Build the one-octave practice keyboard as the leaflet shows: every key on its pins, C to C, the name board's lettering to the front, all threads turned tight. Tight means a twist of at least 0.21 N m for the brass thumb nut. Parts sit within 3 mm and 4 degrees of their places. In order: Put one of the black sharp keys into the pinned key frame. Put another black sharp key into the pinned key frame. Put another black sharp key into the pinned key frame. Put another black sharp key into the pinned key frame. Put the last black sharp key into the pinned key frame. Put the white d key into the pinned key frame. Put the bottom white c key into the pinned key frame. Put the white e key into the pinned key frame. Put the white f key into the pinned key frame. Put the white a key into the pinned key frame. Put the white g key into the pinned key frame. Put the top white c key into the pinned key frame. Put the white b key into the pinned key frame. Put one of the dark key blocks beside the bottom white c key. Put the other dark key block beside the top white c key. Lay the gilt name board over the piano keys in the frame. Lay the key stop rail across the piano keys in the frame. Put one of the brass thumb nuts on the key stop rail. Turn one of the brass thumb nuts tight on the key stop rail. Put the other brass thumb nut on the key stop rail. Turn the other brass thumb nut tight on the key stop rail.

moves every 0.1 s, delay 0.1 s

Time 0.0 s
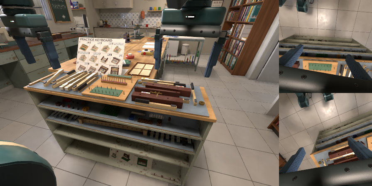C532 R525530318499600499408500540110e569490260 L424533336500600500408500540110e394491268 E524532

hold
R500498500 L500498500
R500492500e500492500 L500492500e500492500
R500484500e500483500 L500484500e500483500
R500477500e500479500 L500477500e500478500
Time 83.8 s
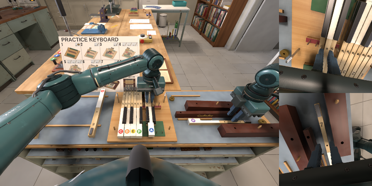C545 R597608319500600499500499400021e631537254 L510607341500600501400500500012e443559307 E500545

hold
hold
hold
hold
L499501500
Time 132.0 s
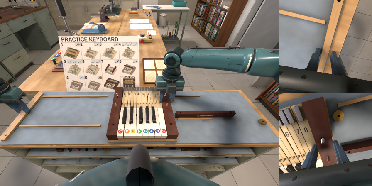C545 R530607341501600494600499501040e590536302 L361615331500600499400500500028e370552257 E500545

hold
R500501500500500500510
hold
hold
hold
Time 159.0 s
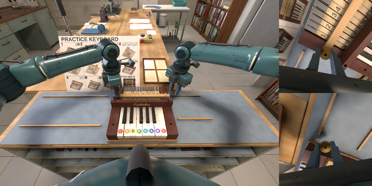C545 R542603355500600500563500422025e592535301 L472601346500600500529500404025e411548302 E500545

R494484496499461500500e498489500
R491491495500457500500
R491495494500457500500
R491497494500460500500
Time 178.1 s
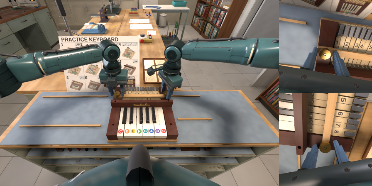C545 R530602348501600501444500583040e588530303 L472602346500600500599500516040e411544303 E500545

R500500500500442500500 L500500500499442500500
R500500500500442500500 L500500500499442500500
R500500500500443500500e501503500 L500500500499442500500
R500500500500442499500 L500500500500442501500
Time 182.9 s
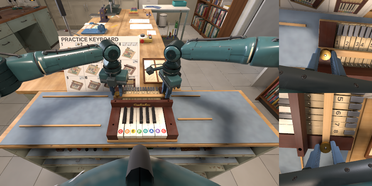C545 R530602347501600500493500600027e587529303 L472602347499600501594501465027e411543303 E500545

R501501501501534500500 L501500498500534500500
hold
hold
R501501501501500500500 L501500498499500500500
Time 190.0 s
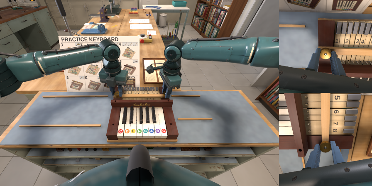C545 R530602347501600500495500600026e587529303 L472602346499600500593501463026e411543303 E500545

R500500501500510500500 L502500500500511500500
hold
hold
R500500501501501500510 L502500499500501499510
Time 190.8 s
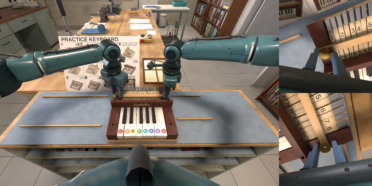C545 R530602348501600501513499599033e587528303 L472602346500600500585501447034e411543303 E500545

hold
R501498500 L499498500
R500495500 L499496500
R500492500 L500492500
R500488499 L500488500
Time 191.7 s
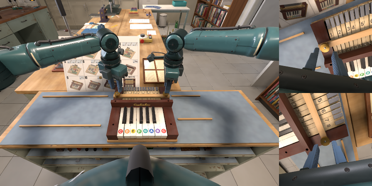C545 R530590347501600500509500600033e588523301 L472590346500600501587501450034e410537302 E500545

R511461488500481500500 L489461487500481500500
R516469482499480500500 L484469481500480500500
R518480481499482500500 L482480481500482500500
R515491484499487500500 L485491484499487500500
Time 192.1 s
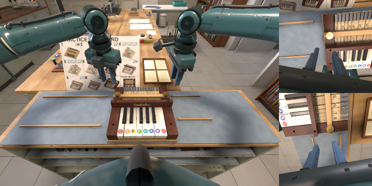C545 R537576340500600500480500598033e596518295 L465576339500600501597501477034e403531298 E500545

R512498487499490500500 L488498487499490500500
R511500488500491500500 L488500488500491500500
R514500485500491500500 L486500485500491500500
R518500480499489500500 L482501480500489500500
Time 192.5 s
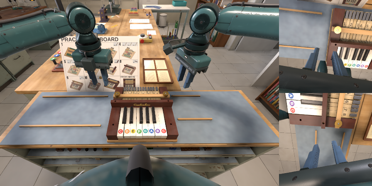C545 R543575334500600500466500594033e603519290 L460575332500600501600500492034e396531294 E500545

R518501481499491500500e519500483 L482502481499491500500e481498484
R513502486500495500500 L487502486499495500500
R507502492 L493501492
L497501497
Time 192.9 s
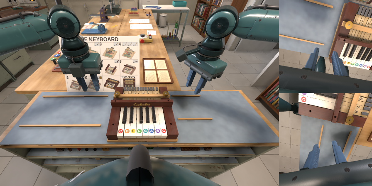C545 R549576328500600500457500590033e610519285 L454575326500600501600500501034e389531288 E500545

hold
hold
hold
hold
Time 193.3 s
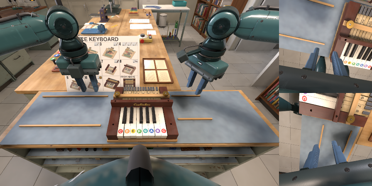C545 R549576328500600500457500590033e610519285 L454576326500600501600500501034e389531288 E500545

hold
hold
hold
hold
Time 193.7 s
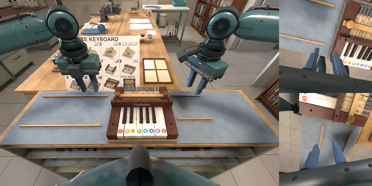C545 R549576328500600500457500590033e610519285 L454576326500600501600500501034e389531288 E500545

done
